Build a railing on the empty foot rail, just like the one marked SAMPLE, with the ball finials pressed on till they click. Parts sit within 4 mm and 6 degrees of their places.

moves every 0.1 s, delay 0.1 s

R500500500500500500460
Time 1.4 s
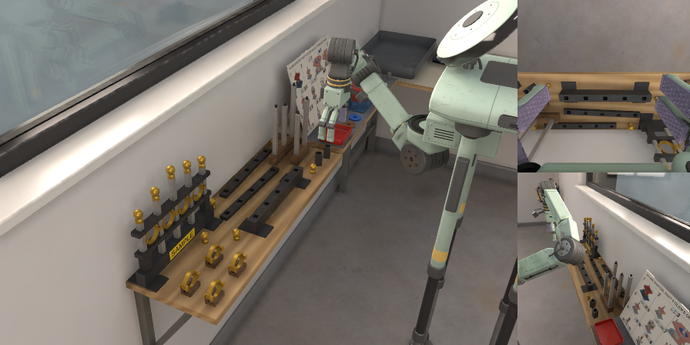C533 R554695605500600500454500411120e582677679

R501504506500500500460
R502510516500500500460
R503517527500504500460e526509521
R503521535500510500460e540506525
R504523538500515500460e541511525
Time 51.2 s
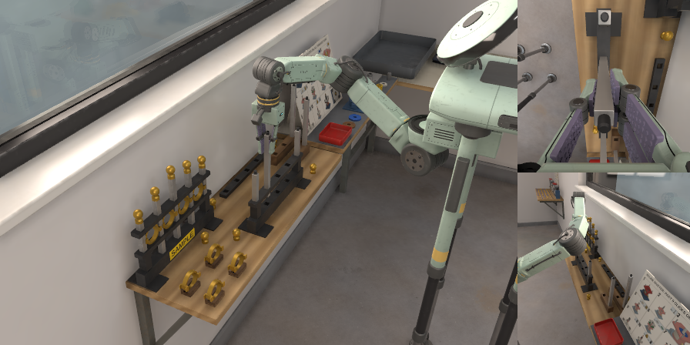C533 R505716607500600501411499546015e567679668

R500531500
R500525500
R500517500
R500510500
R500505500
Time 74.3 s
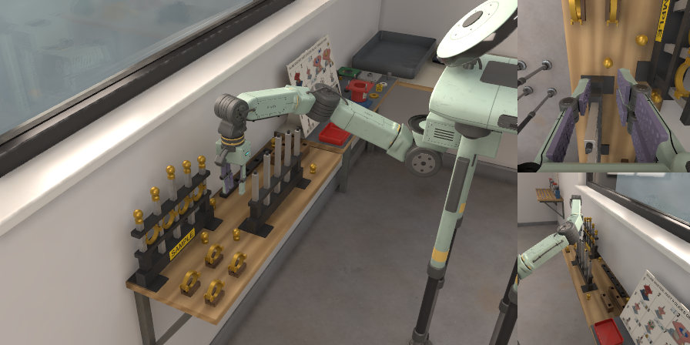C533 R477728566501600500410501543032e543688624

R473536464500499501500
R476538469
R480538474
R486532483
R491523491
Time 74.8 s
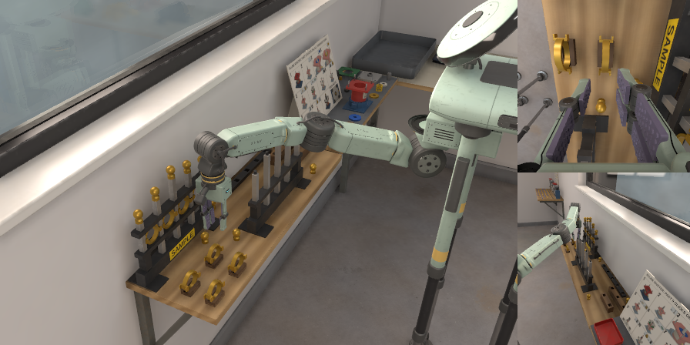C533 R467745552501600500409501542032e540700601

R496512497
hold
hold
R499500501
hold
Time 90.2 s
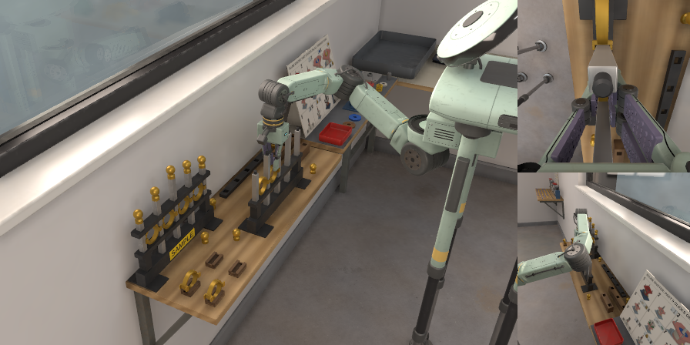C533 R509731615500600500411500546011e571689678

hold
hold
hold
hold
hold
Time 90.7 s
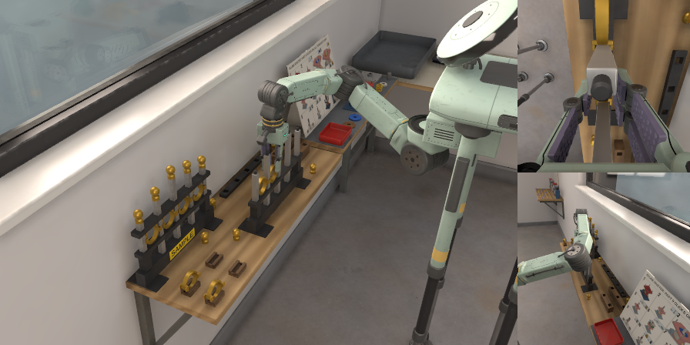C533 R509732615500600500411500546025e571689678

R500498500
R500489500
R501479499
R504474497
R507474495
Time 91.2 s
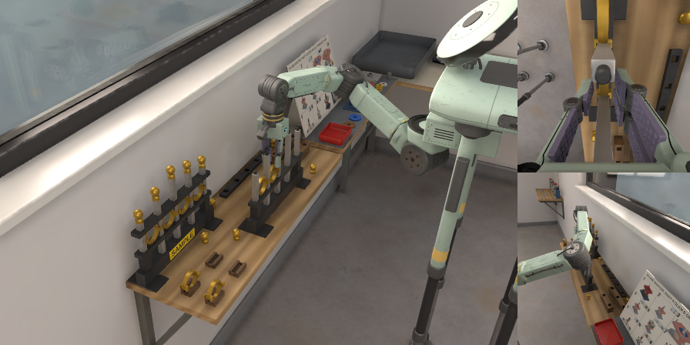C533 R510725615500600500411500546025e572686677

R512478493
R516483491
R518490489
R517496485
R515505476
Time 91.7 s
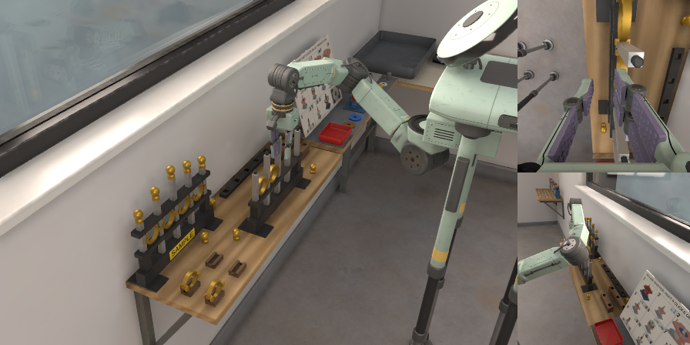C533 R518717608500600500411500546025e574681676

R511514467500500500500
R505522461
R501526458
R500527458e473512479
R500524463e472519481
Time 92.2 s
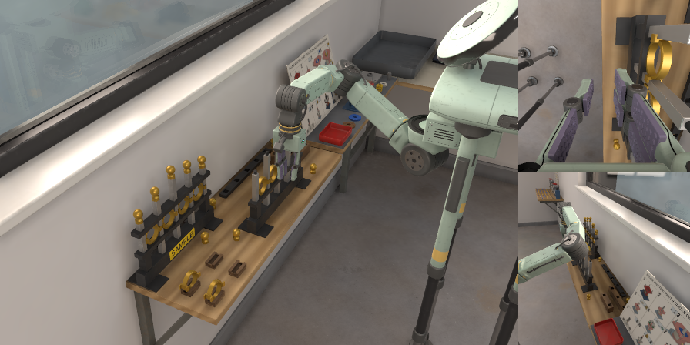C533 R521728590500600501411500546025e564682667

R500519472e479516485
R500512483
R501505492
hold
hold
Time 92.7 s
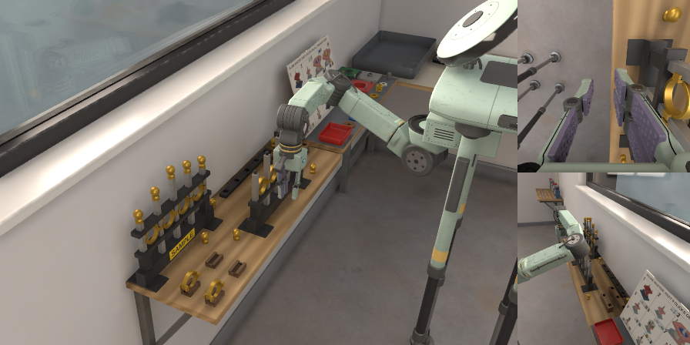C533 R521734581500600500411500546025e558686662

hold
B500502500
B500508500
B501516500
B502525500
B502531500
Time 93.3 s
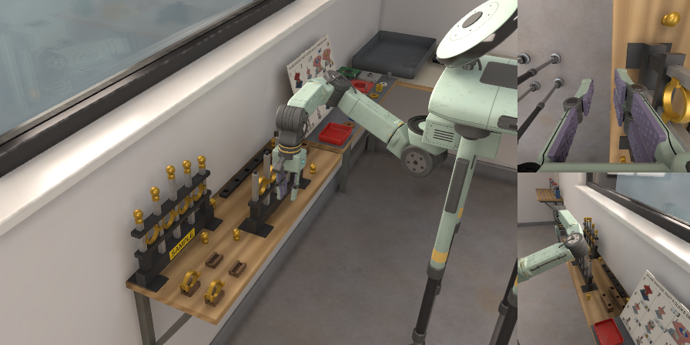C533 R519733577500600500411500546025e555686657

B502536499
B502538499
B502538499
B502537500
B502533500
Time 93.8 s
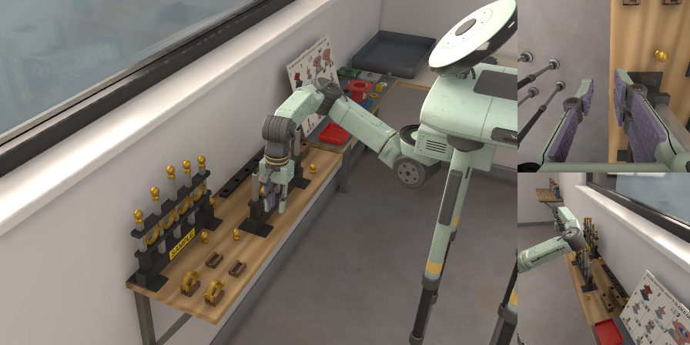C533 R509734561500600500411500546025e546686640

R500500500 B502526500
B501518499
B501510500
hold
hold
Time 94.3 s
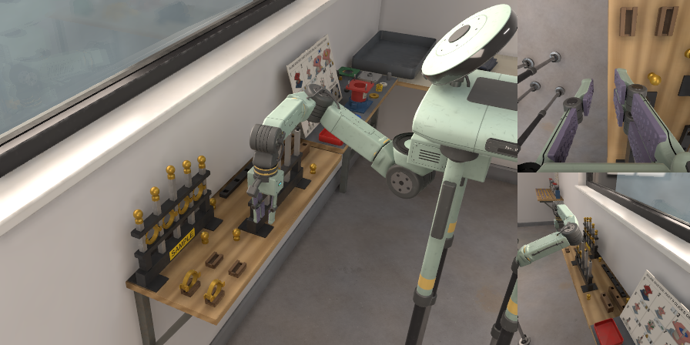C533 R503734552500600500411500546025e541686633

hold
hold
hold
R492502490
R484504479
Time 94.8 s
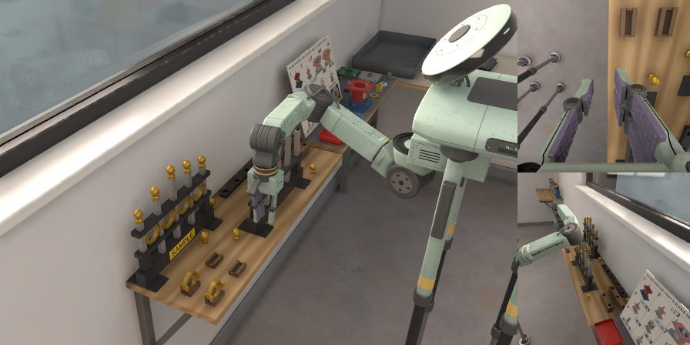C533 R502734551500600500412500547025e540687632

R475506468500499500500
R470508462500498500508
R467510460
R466513460500498501500
R466516461
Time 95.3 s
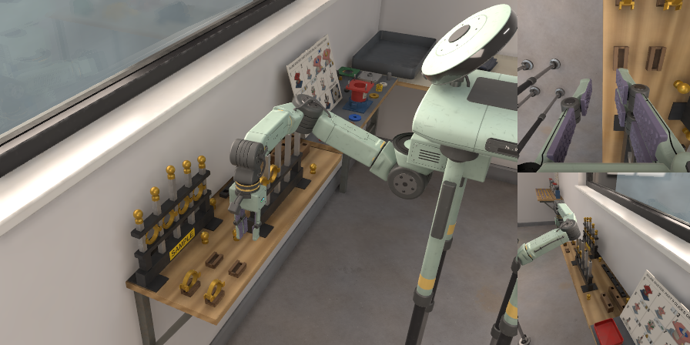C533 R487738532501600501410501544033e529689610

R466519463499498501500
R466520466
R469520470
R476516476500499502500
R485511485
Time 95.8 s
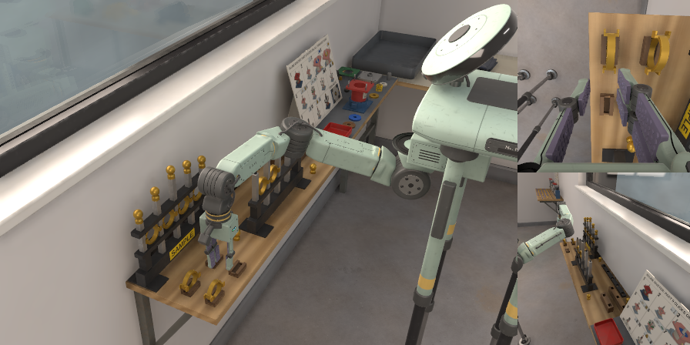C533 R472747516501600500410501543033e522697588

R492505493
hold
hold
hold
R501506501499502500500
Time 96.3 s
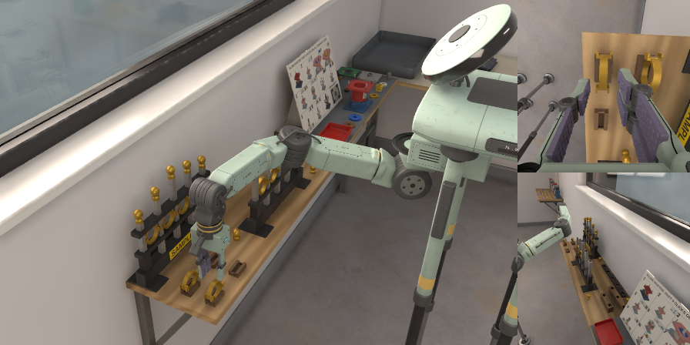C533 R469749513500600500409500542033e522698586

R502513502499503500500
R501518502
R500518501
R500515500
R500510500
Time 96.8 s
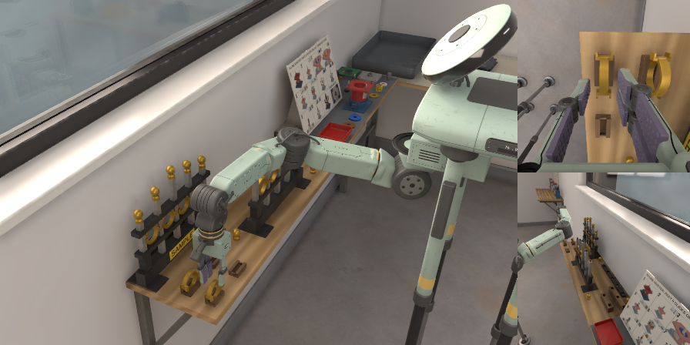C533 R470757514500600500410500544033e521701588

R500505500
hold
hold
R501500500500500500467
hold
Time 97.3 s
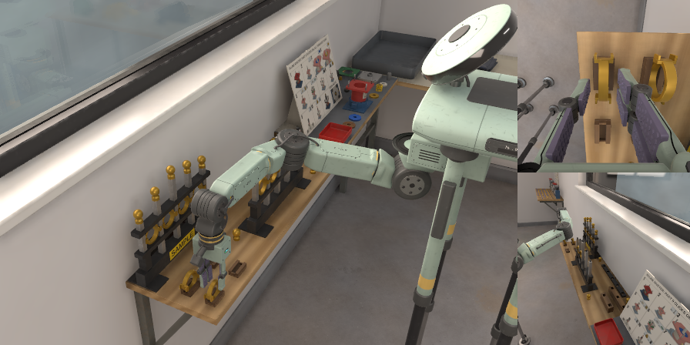C533 R470759514500600500410500544033e521702588

R500500500
hold
hold
hold
hold
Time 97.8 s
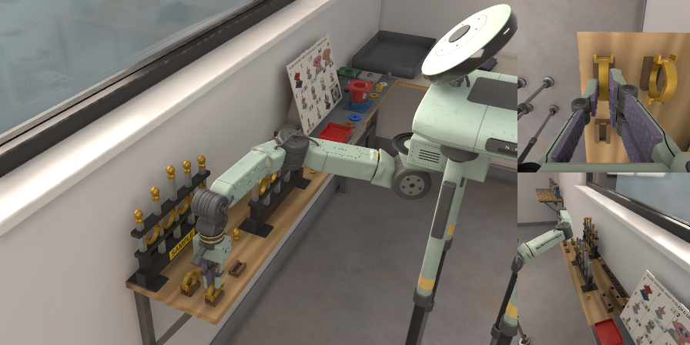C533 R470759514500600500410500544011e521702588

hold
hold
hold
R500491500
R501481501
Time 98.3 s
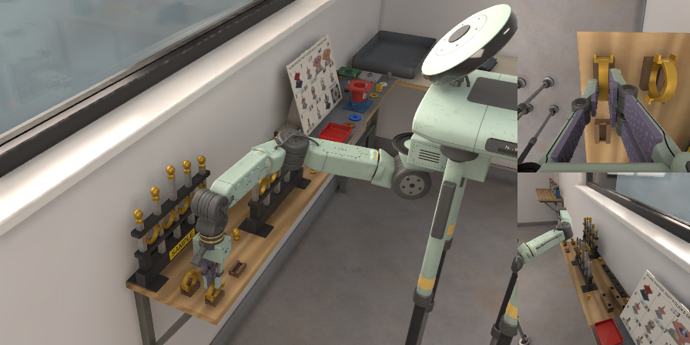C533 R470758514500600500410500544011e521701588

R504474506
R508472513
R515471526
R521470536500501499500
R525471542
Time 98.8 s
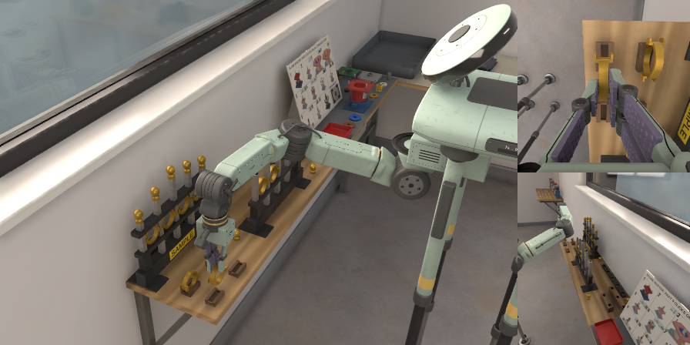C533 R476743524499600499411499545011e525693599

R526473544
R525476545
R525477546
R525478547
R524479546
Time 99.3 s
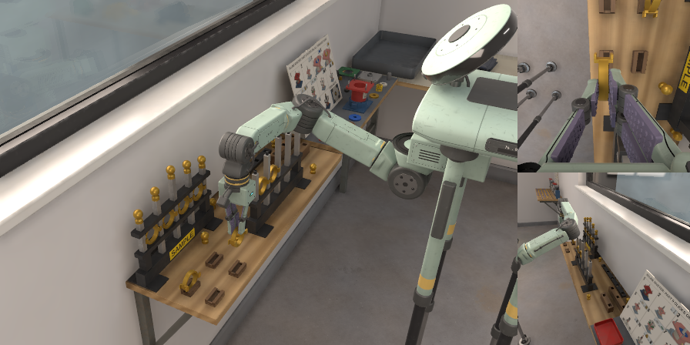C533 R487731545499600499411500545011e536685623

R524480547
R524480548
R524480548
R524481548e531500533
R524481548
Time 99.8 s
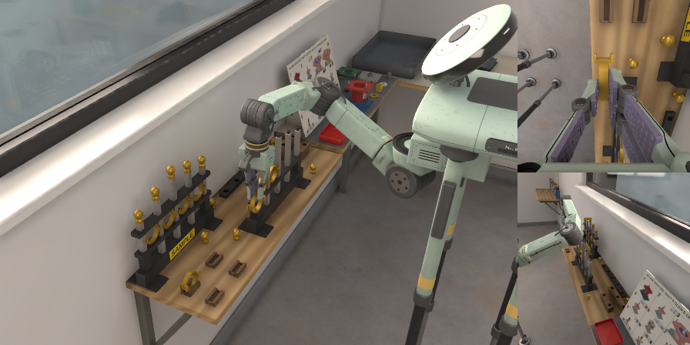C533 R500720570499600499411500545011e552683643

R524481548
R524480548
R524480548
R524481548
R523481548e544492518
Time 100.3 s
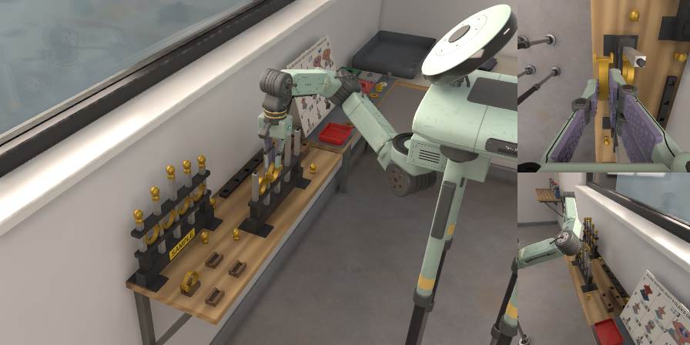C533 R513709597499600499411500545011e571684658

R522480550e545490515
R521479549e540494512
R516481548e538492507
R511482549501501499500e533491503
R502486540e519493500
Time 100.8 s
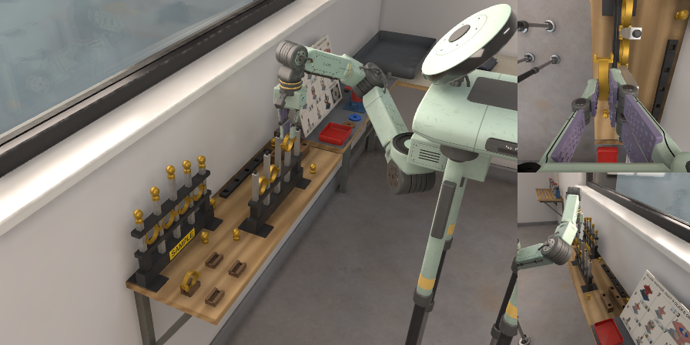C533 R522700620500600499411500545011e592680664

R493490530e507494498
R487495519e498494497
R486497513e494496497
R491499506
hold
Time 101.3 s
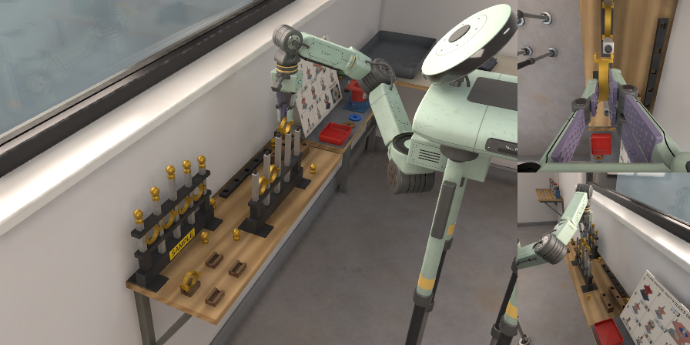C533 R518696633501600500411501546011e591677662

R500500500500500501500
hold
R500501500
R500505499
R500509499
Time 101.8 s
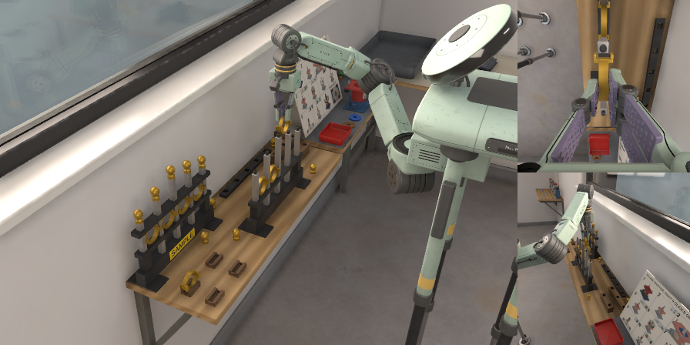C533 R518697633500600500411500546011e592678663

R500515499
R499519500
R499526500
R500532500
R500535500500500501500
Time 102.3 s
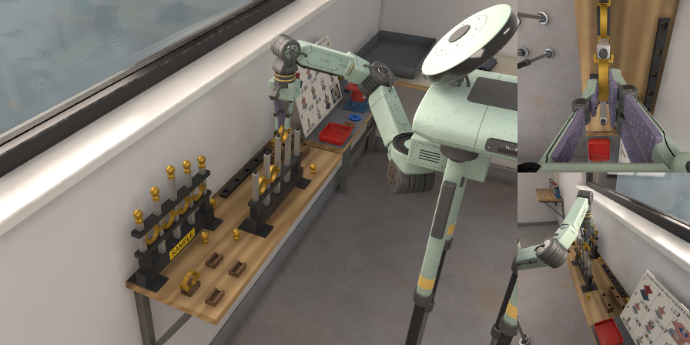C533 R518709632500600500411500546011e593684666

R500535500
R500535500
R500534500
R500530500e507505503
R500522500e509494499
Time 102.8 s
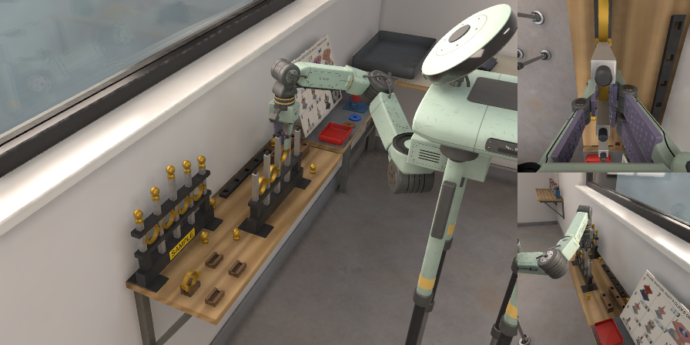C533 R517727632500600500411500546011e596691670

R500515500e507494499
R500510500e503499500
hold
hold
R500502500500500500514
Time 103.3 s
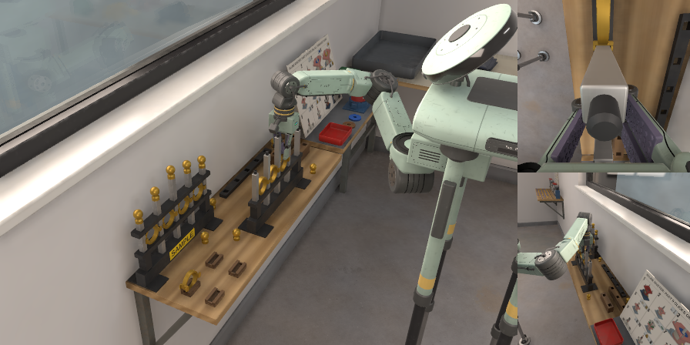C533 R517731632499600500411499546011e598690669

hold
hold
hold
R500498500
R500492501
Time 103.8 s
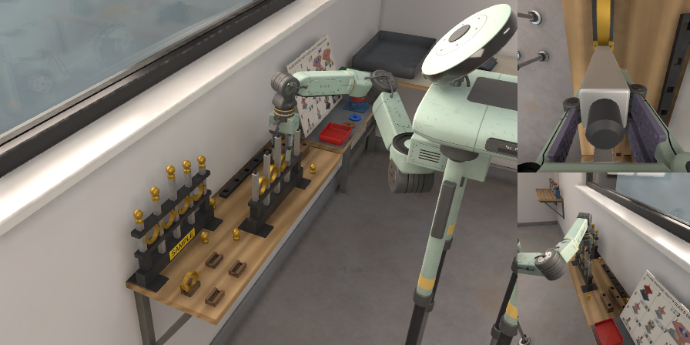C533 R517732632499600500411499546025e598690669

R498485502
R492481505
R484480508
R472481508
R463483504
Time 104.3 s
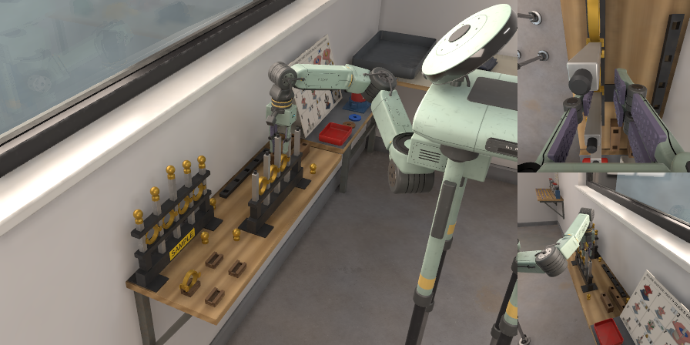C533 R513723635499600500411499546025e592686667

R460489489
R464495474
R469500460
R473503453501500500508
R476505449
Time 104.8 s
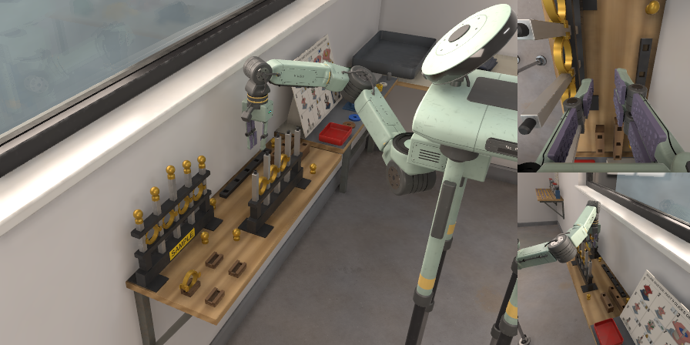C533 R493720620500600500411500546026e572682658

R477506449
R478506448
R478506448499500501500
R478506447
R479506448
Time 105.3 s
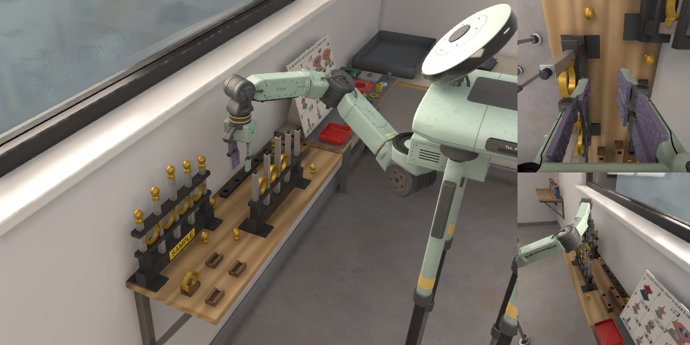C533 R482723593500600500411500546033e554681644

R479505449
R478506448
R478507449
R478508449
R479510449
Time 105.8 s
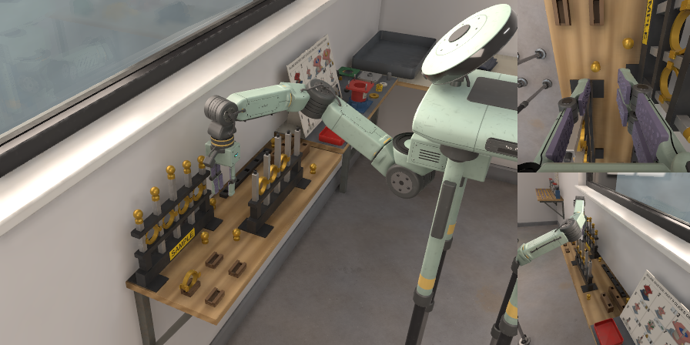C533 R471726566500600500411500546033e537683624

R479513450
R479516452
R479521453
R480525456
R480529456
